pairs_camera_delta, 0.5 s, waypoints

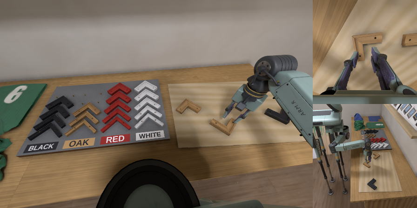R 334 54 542, -1 64 77, -66 -58 48, 35. Base. Head -8 50. Camera 526, 0 -64 -77

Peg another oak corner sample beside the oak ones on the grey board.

position x=+24 y=+16 z=+16 rotation rx=+0.0 ry=-3.7 rz=-5.3 | base forward=+0 left=+0 turn_left=+0.0 | head pan=+0.1 tilt=+0.0
